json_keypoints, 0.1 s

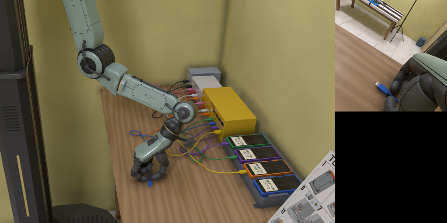R 309 -274 -2, 2 -11 -99, -100 -1 -2, 3, tips 23 41 129, 24 73 130, 8 53 89, -13 48 79. Base. Camera 127 -1262 830, 20 85 -49, 98 -20 5
{"arm": {"points": [306.4, -261.2, 116.8, 320.6, -274.3, -2.2, 297.6, -274.6, -2.7], "thumb": [22.6, 40.6, 128.8], "index": [23.9, 72.7, 130.4], "middle": [8.2, 52.6, 89.3], "ring": [-13.4, 48.4, 79.5]}, "base": [0.0, 0.0, 0.000]}

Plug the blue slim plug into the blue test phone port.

{"arm": {"points": [306.5, -261.4, 116.7, 319.3, -274.5, -2.3, 299.1, -274.7, -2.7], "thumb": [22.5, 44.5, 128.8], "index": [25.0, 67.7, 130.4], "middle": [8.2, 52.6, 88.7], "ring": [-13.3, 48.3, 79.4]}}
